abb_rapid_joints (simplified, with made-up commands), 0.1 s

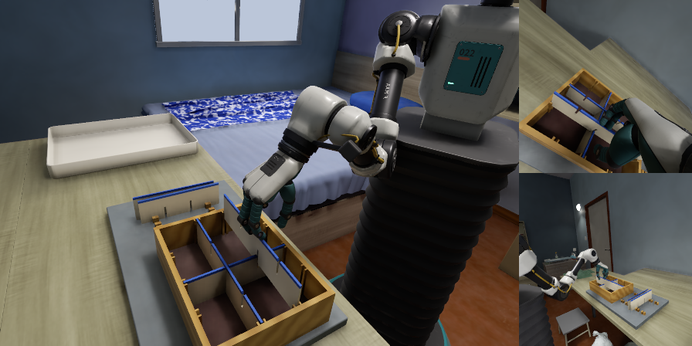R joints 34 -9 93 -22 -95 21, 561 -214 153, -6 4 -100, 90 -43 -7, 33, tips 15 21 124, 24 69 124, 6 70 124, -10 40 66, -21 40 59. Torso joints 361. Base. Camera 951 7 512, -74 -47 -48, -56 82 5
MoveAbsJ [34.0,-8.7,93.1,-22.0,-94.8,20.5], v10, fine, tool0;
g_MoveTo 32.8;
Set_thumb [14.7,21.3,124.2];
Set_index [23.9,68.7,124.0];
Set_middle [6.1,69.6,123.9];
Set_ring [-9.7,40.3,66.1];
Set_little [-21.1,39.6,59.1];
Set_torso [360.8];
Set_base [0.0,0.0,0.0];

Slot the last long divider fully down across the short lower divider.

MoveAbsJ [32.4,-8.4,91.6,-21.4,-93.3,21.2], v150, fine, tool0;
g_MoveTo 36.4;
Set_thumb [14.8,21.4,124.2];
Set_index [23.0,72.5,126.2];
Set_middle [6.4,72.1,125.1];
Set_ring [-9.8,40.3,66.3];
Set_little [-21.6,39.5,58.4];
Set_base [0.0,0.1,0.0];
